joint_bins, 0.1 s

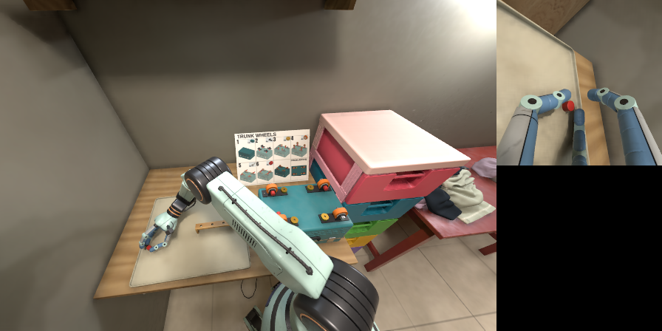R joints -10 66 73 72 70 -84, 503 331 41, -21 88 -42, 80 40 45, 30, tips 0 -23 147, 20 12 147, -20 12 146. Torso joints 282. Base. Camera 37 160 757, 58 -44 -69, -60 -80 0

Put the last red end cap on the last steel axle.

128 131 125 128 128 128 54 128 128 128 128 128 128 128 128 128 128 128 128 128
